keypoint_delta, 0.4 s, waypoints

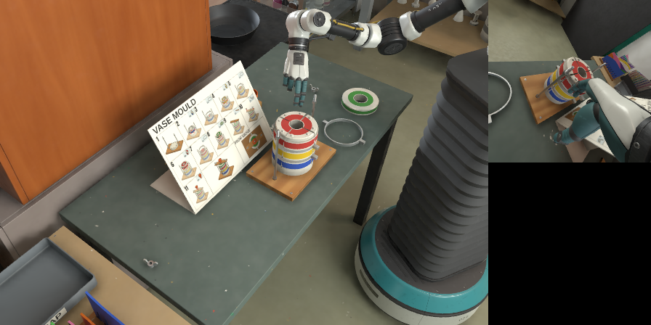R 177 966 1240, -7 100 -3, -2 -3 -100, 88, tips 15 -5 124, 24 98 125, 7 98 125, -10 40 66, -22 39 60. Base. Camera 1148, 0 72 69, 100 0 0

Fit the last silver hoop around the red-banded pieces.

R629566522511504486511496496t500500500i500500500m500500500r500500500l500500500 B500500500
